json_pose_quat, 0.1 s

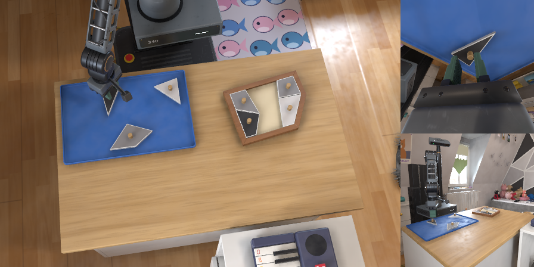R 368 -222 62, 0 1 -100, 71 -71 -1, 29. Camera 1092 -88 1420, -36 8 -93, 20 98 1
{"arm": {"position": [0.368, -0.222, 0.062], "rotation": [0.004, -0.924, -0.383, 0.000], "gripper": 0.029}}

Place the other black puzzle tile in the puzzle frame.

{"arm": {"position": [0.366, -0.230, 0.055], "rotation": [0.005, -0.925, -0.380, 0.004]}}
